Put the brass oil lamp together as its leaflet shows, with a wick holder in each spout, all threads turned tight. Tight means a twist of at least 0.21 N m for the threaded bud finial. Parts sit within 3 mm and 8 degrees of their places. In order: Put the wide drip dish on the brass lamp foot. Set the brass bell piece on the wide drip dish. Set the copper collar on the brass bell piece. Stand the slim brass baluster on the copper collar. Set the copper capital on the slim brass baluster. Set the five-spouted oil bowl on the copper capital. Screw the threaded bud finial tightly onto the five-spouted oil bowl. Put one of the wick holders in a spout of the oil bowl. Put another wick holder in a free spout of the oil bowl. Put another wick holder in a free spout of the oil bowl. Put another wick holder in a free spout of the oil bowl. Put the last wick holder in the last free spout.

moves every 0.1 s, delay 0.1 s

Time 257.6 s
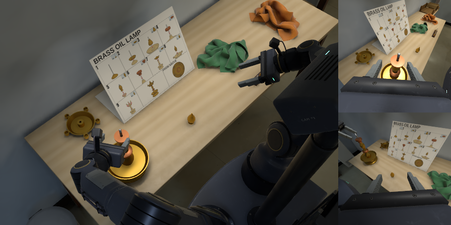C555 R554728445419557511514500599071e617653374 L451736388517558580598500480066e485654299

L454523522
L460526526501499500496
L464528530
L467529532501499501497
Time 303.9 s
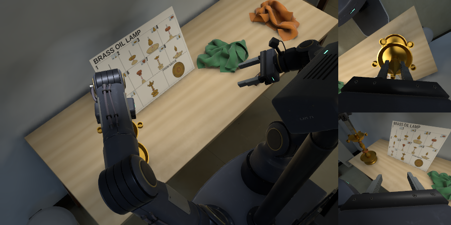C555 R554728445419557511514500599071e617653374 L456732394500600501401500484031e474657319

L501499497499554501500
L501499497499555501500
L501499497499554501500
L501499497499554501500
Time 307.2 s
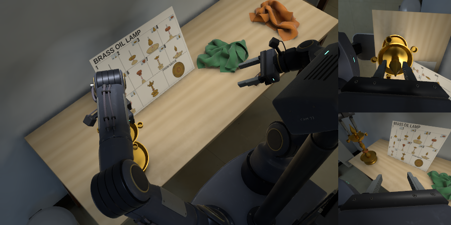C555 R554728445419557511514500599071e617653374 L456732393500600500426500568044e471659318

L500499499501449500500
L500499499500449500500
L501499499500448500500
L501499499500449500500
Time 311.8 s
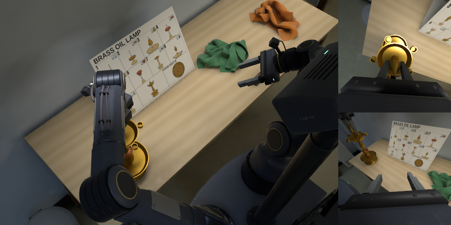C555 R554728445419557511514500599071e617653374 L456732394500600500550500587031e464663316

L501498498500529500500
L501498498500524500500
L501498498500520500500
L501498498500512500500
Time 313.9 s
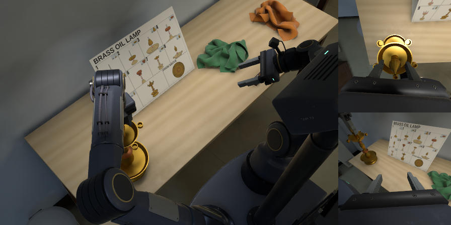C555 R554728445419557511514500599071e617653374 L456731393500600500573500568060e464664316

L501493499500442500500
L501493499500442501500
L501493499500443501500
L500493499501442500500
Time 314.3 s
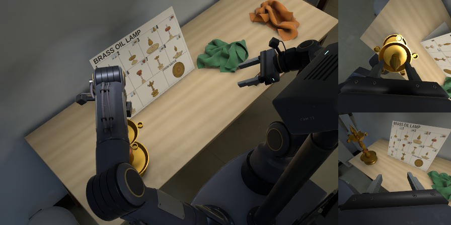C555 R554728445419557511514500599071e617653374 L456728393500600500497500600060e469660317

L500493499501443500500
L500493499500442500500
L501493499500442500500
L501493500500442500500
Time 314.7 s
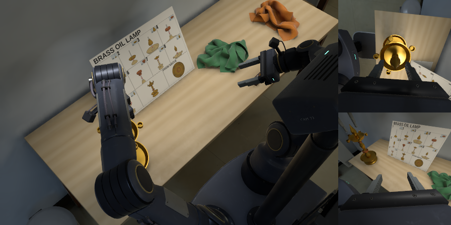C555 R554728445419557511514500599071e617653374 L456725393499600500423500563060e473658317

L500493500500442500500
L500493499500443500500e504498500
L501493499501443500500
L501493499501443500500
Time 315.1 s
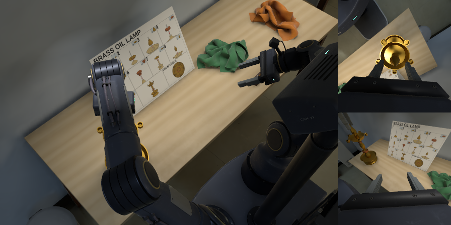C555 R554728445419557511514500599071e617653374 L456723394500600500402499482060e476656318

L501493499500443500500
L501493499500444500500
L500494499500444500500
L500494499501443500500
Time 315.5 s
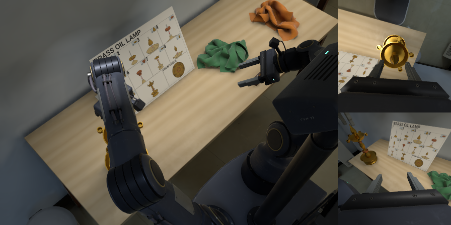C555 R554728445419557511514500599071e617653374 L456720393499600500449499414060e479655319

L501494499501447500500
L501494499500456500500
L500496499500467500500
L500497499500478500500
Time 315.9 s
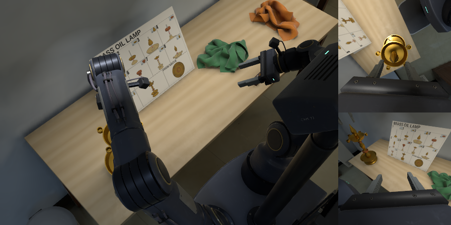C555 R554728445419557511514500599071e617653374 L456717393499600500523500403060e481654319

L501498499500488500500
hold
hold
hold
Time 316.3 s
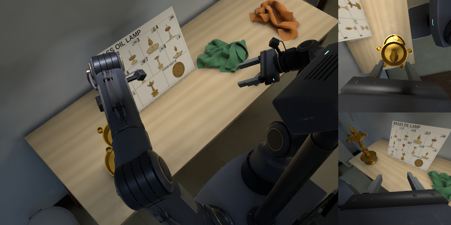C555 R554728445419557511514500599071e617653374 L456717393500600500544500410060e482653320

L505502513502499497500
L511505528504498494496
L517509539504498493500
L522513544504499493492
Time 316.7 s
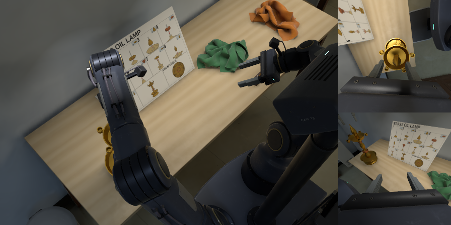C555 R554728445419557511514500599071e617653374 L458718399504600502545500411060e480654324

L526515545504499493500
L528516545504498493500e492513533
L529516543504498493497
L531517542504498493494
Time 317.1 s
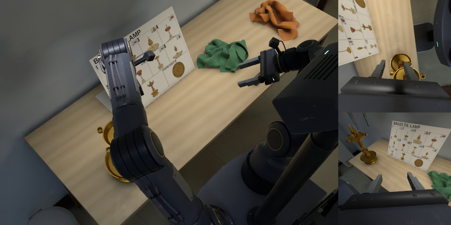C555 R554728445419557511514500599071e617653374 L469724419514599508547500412052e477659338

L533517541505498493500
L534518539505498493497
L534518538504498494500
L535518537504498494500
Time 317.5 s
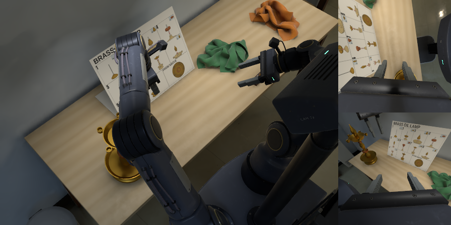C555 R554728445419557511514500599071e617653374 L483732437524596513550500413043e477665352

L537519536505498494500
L537520533505498493495
L539520532505498493500e504518525
L540519531505498493497
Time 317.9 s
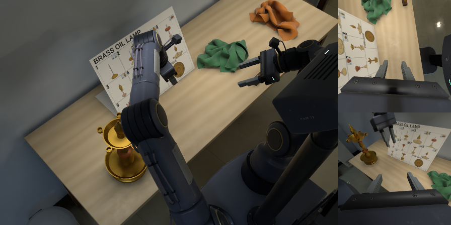C555 R554728445419557511514500599071e617653373 L498741453533592519552500415038e480672364

L541519530505499494500
L542520528505499494500
L542520526505498493500
L542520524506498493496
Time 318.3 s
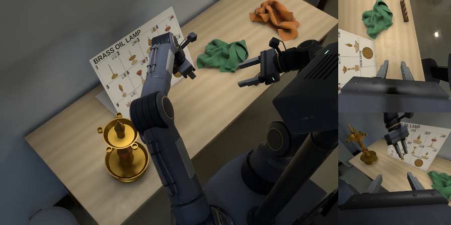C555 R554728445419557511514500599071e617653374 L516750467541587526554500416035e484680376

L544520522506498493500
L545519520505498493500
L547520519506498492500
L547521517506498493497
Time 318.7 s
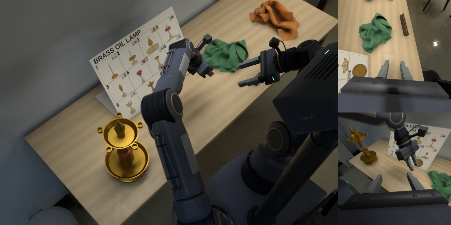C555 R554728445419557511514500599071e617653374 L535759477549581533556500417031e490688384

L547520514506498493500
L547520512506498492500e513525515
L547520510506498492500e512527514
L547521509507498492500
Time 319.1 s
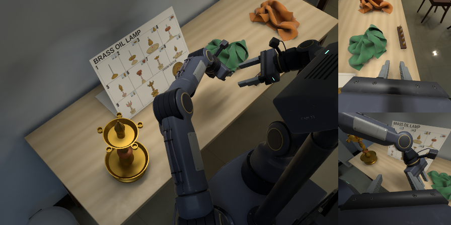C555 R554728445419557511514500599071e617653373 L556768484557572540558499419028e497698391

L549521507507498492500
L547521506507498492497
L538517505507498493500
L529514503506498494500
